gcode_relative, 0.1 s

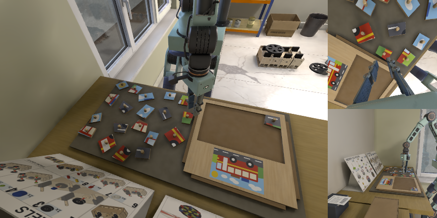R 435 107 89, 1 0 -100, -71 -71 -1, 31. Base. Camera 825 151 576, -57 -25 -78, -32 94 -7

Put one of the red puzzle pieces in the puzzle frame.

G91 G1 X1.0 Y-5.9 Z-3.0 A0.2 B0.0 C1.6 S30.8
